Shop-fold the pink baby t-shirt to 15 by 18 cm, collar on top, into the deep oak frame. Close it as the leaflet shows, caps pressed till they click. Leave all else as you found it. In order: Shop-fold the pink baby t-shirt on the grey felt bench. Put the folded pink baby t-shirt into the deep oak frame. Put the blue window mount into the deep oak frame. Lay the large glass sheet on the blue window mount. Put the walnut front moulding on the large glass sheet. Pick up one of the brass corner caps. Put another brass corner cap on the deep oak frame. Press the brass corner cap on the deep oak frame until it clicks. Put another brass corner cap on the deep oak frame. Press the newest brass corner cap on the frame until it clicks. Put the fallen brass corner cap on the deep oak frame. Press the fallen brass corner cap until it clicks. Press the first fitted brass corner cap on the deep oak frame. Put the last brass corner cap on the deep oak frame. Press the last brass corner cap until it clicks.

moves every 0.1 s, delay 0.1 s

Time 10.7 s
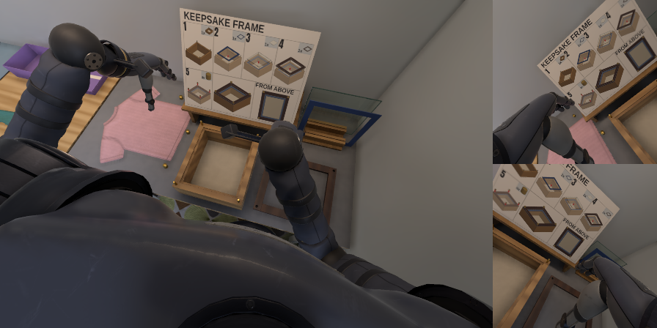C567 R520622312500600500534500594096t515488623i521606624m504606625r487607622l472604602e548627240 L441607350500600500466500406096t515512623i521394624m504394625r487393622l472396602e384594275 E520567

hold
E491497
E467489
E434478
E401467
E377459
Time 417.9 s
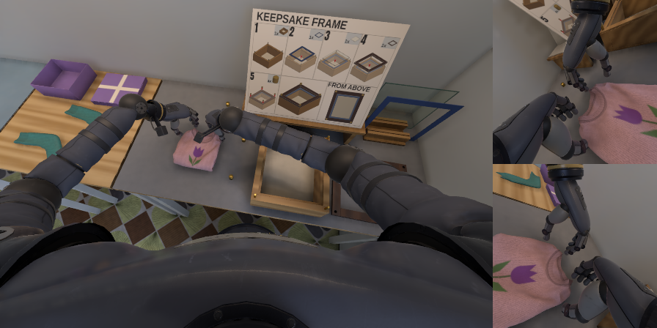C566 R473660351499600502444498583050t515514625i521579626m504579625r487579621l472581609e560608295 L444660356501600501424502435050t515486624i521421625m504420625r487420621l473419609e390600271 E500566

R500507498 L500506499
R500505499 L500504499
L500502499
hold
hold
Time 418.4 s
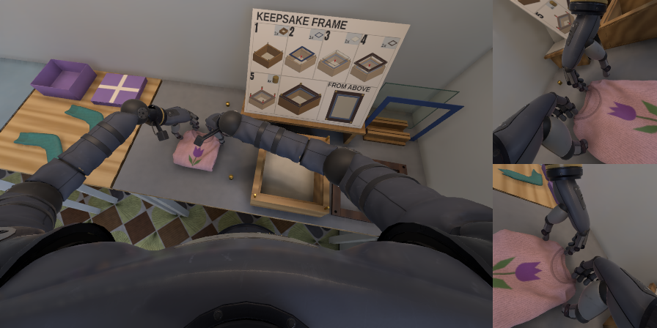C566 R473664350499600501444499583050t515514625i521579626m504579625r487579621l472581609e559609294 L444663355501600501424502435050t515486624i521421625m504420625r487420621l473419609e390601270 E500566

hold
R500503500 L500503500
R500506500 L500506500
R500508500 L501508500
R500507500 L500508500
R500507500 L500508500
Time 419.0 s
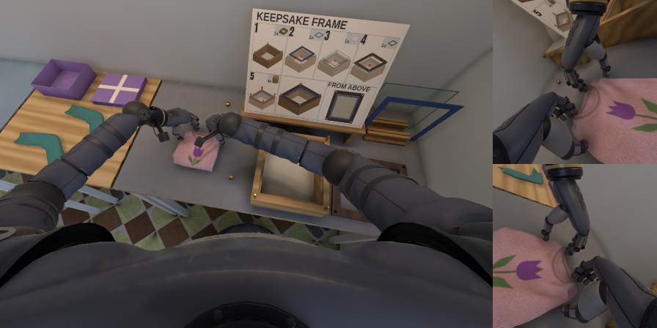C566 R472666350499600501444498583050t515514625i521579626m504579625r487579621l472581609e559609293 L444666355502600501424502435050t515486624i521421625m504420625r487420621l473419609e391602270 E500566

R500507500 L500507500
hold
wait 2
Ri499500499
R501501500 Lt499500500
R501502500 L500502500
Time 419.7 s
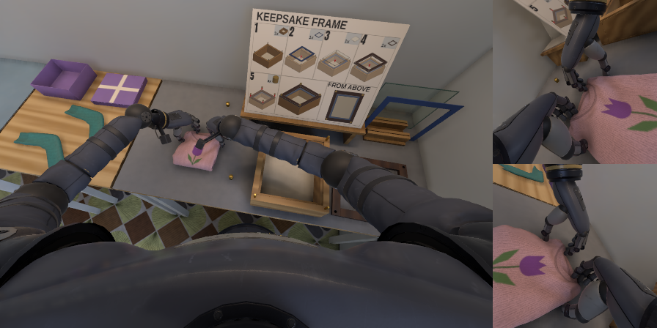C566 R472668350499600501444498583050t515514625i521579625m504579625r487579621l472581609e558610293 L444668355501600501424502435050t515486624i521421625m504420625r487420621l473419609e392603270 E500566

R500503500 L500503500
R500503500
hold
Ri500501501
hold
Rt500505500i500497501m500496500r500496500l500495500 Lt501496500i500504500m500504500r500504500l500503500
Ri501495500m500495500 Lt501495500i500505500r500505500
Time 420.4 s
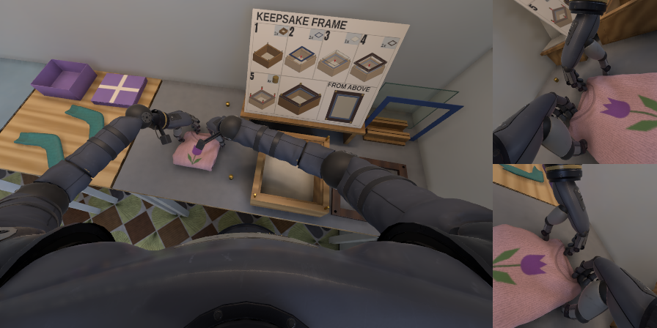C566 R472669350499600502444498583050t515514625i520579625m504579625r487579621l472581609e558610293 L444669355501600501424502435050t514486624i521421625m504420625r487420621l473419609e392603270 E500566

Rt500505500m500495500r500495500l500495500 Lm500504500l500504500
Rt500505500i500494500m500495500r500495500l500494500 Lt500495500i500505500m500504500r500505500l500504500
Rt500505500m500495500 Lm500504500r500505500
Rt500505500i500495500m500495500r500496500l500495500 Lt500496500i500505500m500504500r500505500l500504500
Rt500506500i500494500m500495500r500496500l500495500 Lt500496500i500505500m500504500r500505500l500504500
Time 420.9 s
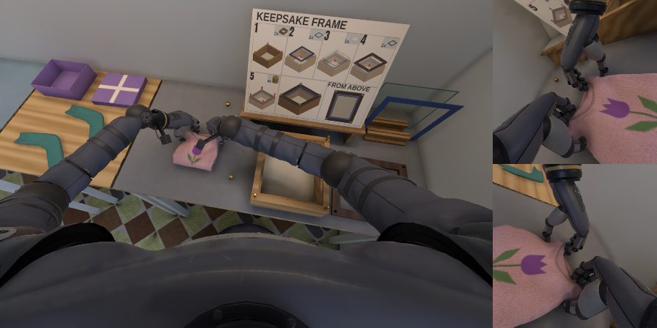C566 R472668350498600502444498583037t515522625i521576626m504571625r487572621l472572609e558610293 L444669355501600501424502435039t515481624i521427625m504427625r487428621l473424609e392603270 E500566

Rt500506500i500493500m500495500r500496500l500495500 Lt500495500i500505500m500504500r500504500l500504500
Rt500506500m500495500r500496500l501495500 Lt500495500i500505500m500504500r500504500l500504500
R501503499t500506499i500492499m500495500r500496500l501495500 Lt500495500i500506500m500504500r500504500l500505500
Rt500506499i500497499m500495500r500496500l500495500 Lt500495500i500506500m500504500r500504500l500505500
Rt500505500m500495500r500496500l500495500 Lt500495499i499507499m500505500r500504500l500505500
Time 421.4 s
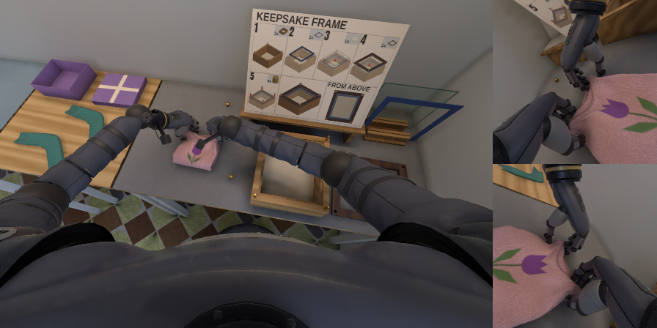C566 R472668350498600502444498583022t515530625i522571626m504564625r488566621l473564609e558610293 L444669355502600501424502435029t515476625i522431626m504433625r487435621l473431609e392603270 E500566

Rm500495500r500496500l500495500 Lt500494500i499508499m500505500r500504500l500505500
Rt499503500i499499500m500495500r500496500l500495500 Lt500495500i500508499m500505500r500504500l500506500
Rt499505500m500494500r500496500l500495500 Lt500496500m500505500r500504500l500506500
Rt500505500m500494500r500496500l500495500 Lt500494500i500507500m500505500r500505500l500506500
Rt500505500i500499500m500494500r500496500l500495500 Lt500494500i499507500m500506500r500505500l500506500
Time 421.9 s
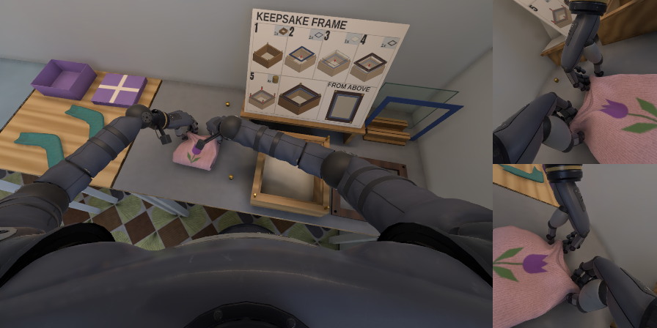C566 R472668350498600502444498583013t515536625i521572626m504557626r488560621l472557609e558610293 L444669355502600501424502435018t515471625i522438626m504439626r487441621l472440610e392603270 E500566

Rt500506500m500493499r500496500l500495500 Lt500493499i499508499m500506499r500505500l500506500
Rt500506500m500493499r500496500l500495500 Lt500492499i500504498m500506499r500505500l500506500
Rt500507500m501493499r500496500 Lm500506499r500505500l500506500
Rt500507499r500496500 Lt500494500m500506500r500505500
Rt500507497i500496499m501495497r500499500l501506500 Lt500494500m500506500r500505500
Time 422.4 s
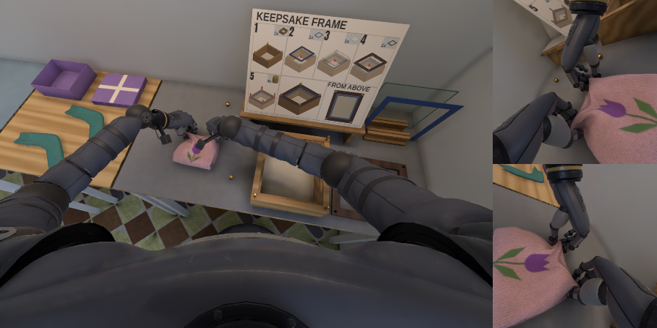C566 R472668350498600502444498583006t516540626i521572626m503552627r487553621l472550609e558610293 L444669355502600501424502435007t515465625i522441626m504445626r487449622l472449610e392603270 E500566

Rt500514495i499491498m501492496r500499500l501504500 Lt500498499i499501500m500507499
Rt500519493i499489498m501491496 Lt500493498i499502499m500504498r500499500l501498500
Lt500487496i499506499m500505497r500499500l501499500
Lt501482494i500509497m501506496
Lt501481493i500509497m501507496
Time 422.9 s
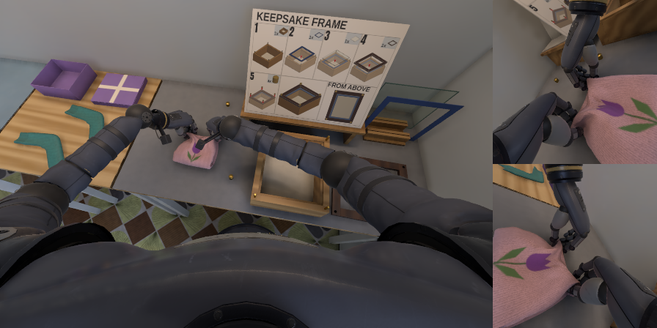C566 R472668350498600502444498583000t518548624i521568625m504551628r487552621l473554609e558610293 L444669355502600501424502435004t516462625i521441626m503446627r487451622l473449610e392603270 E500566

Lt501482494
Ri500492498
R501502500 L500501499
hold
R500502499
L500501500
L500501499
R500502499
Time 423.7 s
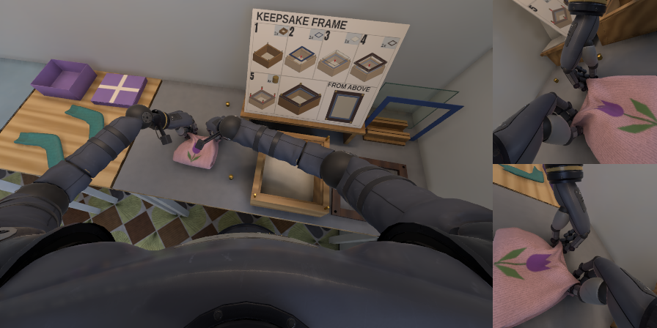C566 R472668350499600501444498583000t519549624i522568625m504551628r487552621l473554609e558610292 L444669355502600501424502435003t516461625i522441625m504445627r487451622l473450610e392603270 E500566

L500501500
L500501500
L501501499
R499502499
hold
hold
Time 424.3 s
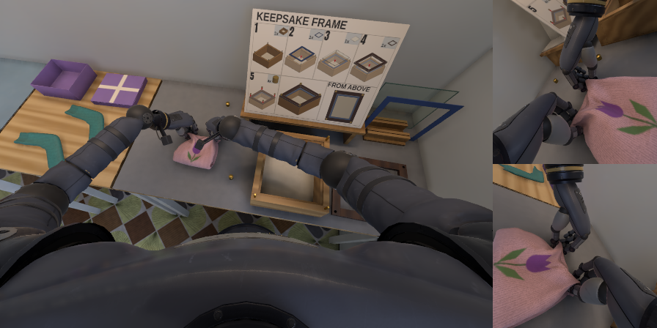C566 R472668350499600501444498583000t519549624i522567625m504551628r487552621l473554609e557610292 L445669354501600501424502435003t516461625i522441625m504445627r487451622l473450610e392603270 E500566

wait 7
R500499499 L500498500
R500495498e503497503 L499495499
R501491498 L499490498
R500487498 L499486498
R500484497 L499484497
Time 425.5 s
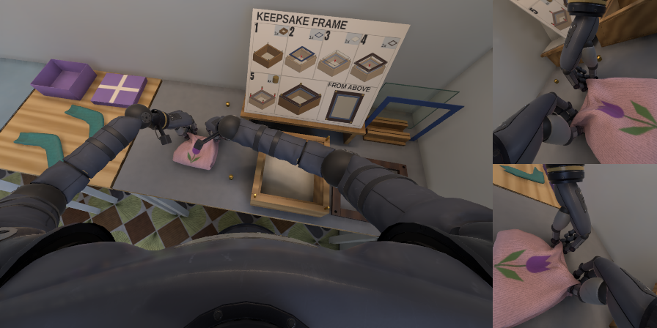C567 R472667349499600501444498583000t519549624i521566625m504551628r487552621l473554609e558609293 L445667353501600501424502436003t516461625i522441625m504445627r487451622l473450610e391602269 E500566

R500482497 L499482497
R500482497 L499482497e491490500
R500483496 L499483497
R500486497 L499486497
R500488498 L499488498
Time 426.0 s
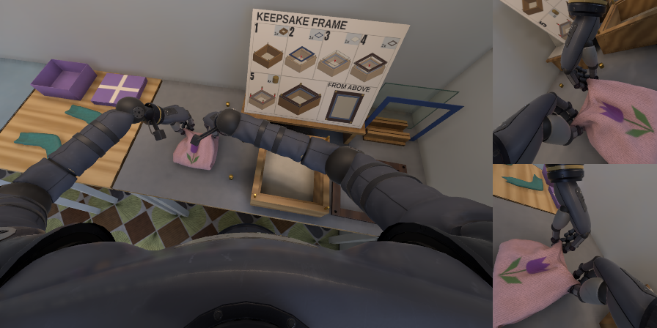C566 R472658347499600501444498583000t519549624i521566625m504551628r487552621l473554609e560608294 L444658352501600501424502435003t516461625i522441625m504445627r487451622l473450610e387598268 E500566

R500491499 L500492499
R501495499 L500495499
R501498499
hold
hold
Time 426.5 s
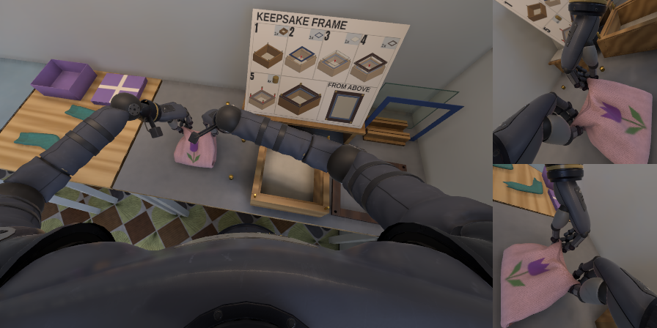C566 R472654346499600501444498583000t519549624i521566625m504551628r487552621l473554609e561607295 L444654351501600501424502435003t516461625i522441625m504445627r487451622l473450610e385597268 E500566

hold
R499496497 L499496496
R499492493 L499492493
R499491491 L499491491
R499492491 L499491491
R499491491 L498491491
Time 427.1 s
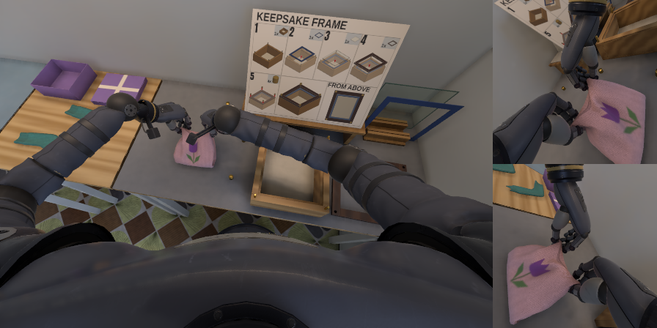C566 R471651344499600501444498583000t519549624i521566625m504551628r487552621l473554609e561607295 L443651348501600501424502435003t516461625i522441625m504445627r487451622l473450610e383595266 E500566

R499491491 L498491492
R499492492 L498491492
R499492492 L499492492
R499495495 L499495494
R500498498
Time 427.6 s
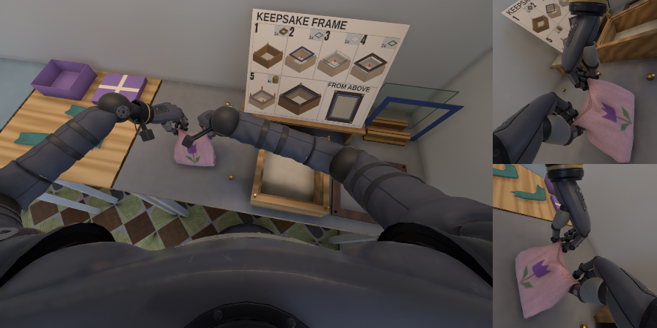C566 R470646339499600501444498583000t519549624i521566625m504551628r487552621l473554609e562608295 L442646344501600501424502435003t516461625i522441625m504445627r487451622l473450610e380592263 E500566

hold
hold
hold
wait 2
R500497497 L500497497
R499494494e501498503 L500494494
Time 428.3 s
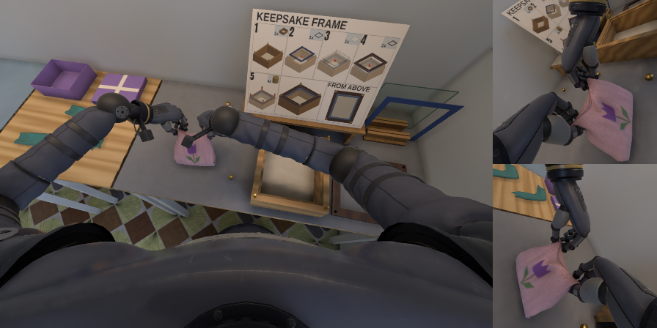C566 R470646339499600501444498583000t519549624i521566625m504551628r487552621l473554609e562608294 L442646344502600501424502435003t516461625i522441625m504445627r487451622l473450610e379592263 E500566

R499492492 L499492492
R499491492 L498492492
R498492493 L499492493
R498493493 L499493494
R499495496 L499496496
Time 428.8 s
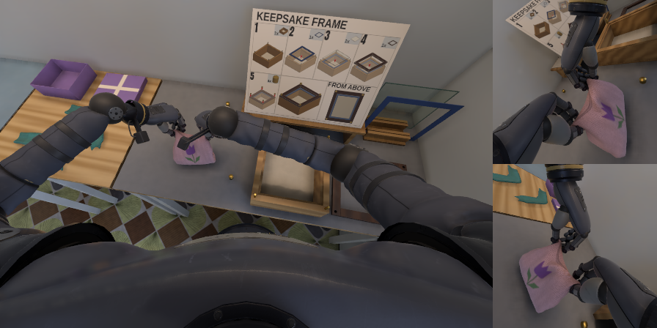C566 R470642335499600501444498583000t519549624i521566625m504551628r487552621l473554609e562607295 L442642340501600501424502435003t516461625i522441625m504445627r487451622l473450610e377589261 E500566

L500498498
R501500500
hold
hold
hold
hold
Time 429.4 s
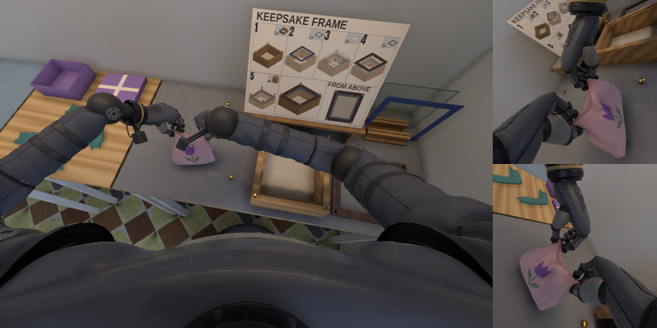C567 R470641334499600501444498583000t519549624i521566625m504551628r487552621l473554609e562607295 L442641339501600501424502435003t516461625i522441625m504445627r487451622l473450610e376588260 E500566

hold
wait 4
R500496500e500496500 L500497500e500496501
R500490500e500490500 L500491500e500490501
R500484500e500483500 L500484500e500483500
R500479499e500479500 L500478499e500479500
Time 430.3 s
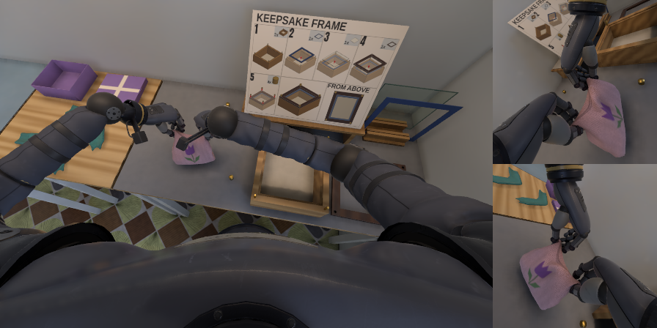C567 R470641334499600501444498583000t519549624i521566625m504551628r487552621l473554609e562607295 L442641339501600501424502435003t516461625i522441625m504445627r487451622l473450610e376588260 E500566

R500474499e500477501 L500473499e499477500
R500472500e500477502 L500473500e499477501
R500476500e500479501 L500476500e500478501
R501481500e500480499 L500480500e500480500
R501481500e500480499 L500481500e500480500
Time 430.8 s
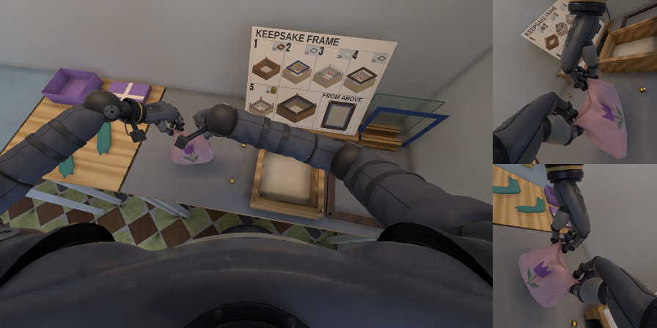C566 R469639335499600501444498583000t519549624i521566625m504551628r487552621l473554609e562606296 L442639339501600501424502435003t516461625i522441625m504445627r487451622l473450610e376588260 E500566

R501480500e500479500 L500480500e500480500
R500479499e500479500 L500479500e500479500
R500478500e500479500 L500478500e500479500
R500478500e500479500 L500478500e500479501
R500480500e500480500 L500479500e500479500
